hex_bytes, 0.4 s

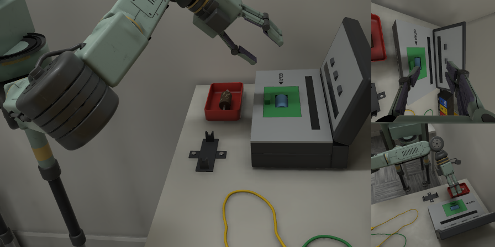R 113 344 799, 70 72 5, 71 -68 -20, 60. Camera 544, -7 54 84, 99 12 0

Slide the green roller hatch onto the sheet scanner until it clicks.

80782F7A262C89F8047FA
